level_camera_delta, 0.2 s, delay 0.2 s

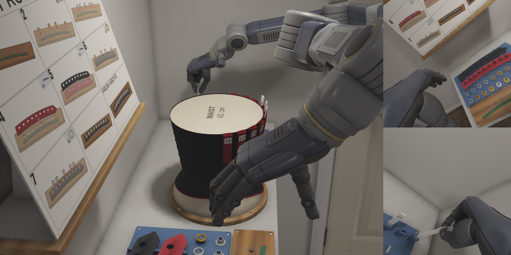R -5 572 1372, -6 97 22, -96 -11 25, 0, tips 15 37 124, 17 53 126, 6 43 74, -10 41 66, -21 39 59. L 80 365 462, 0 100 0, 99 0 -14, 96, tips 15 12 123, 21 -106 124, 4 -106 125, -13 -107 122, -28 -104 102. Base. Camera 728, -2 46 89, 100 5 0

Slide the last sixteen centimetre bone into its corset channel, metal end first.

R500466501500497500501t501510497i502489496m500500498r500500497l500500498 L500500500500500500500 B500500500
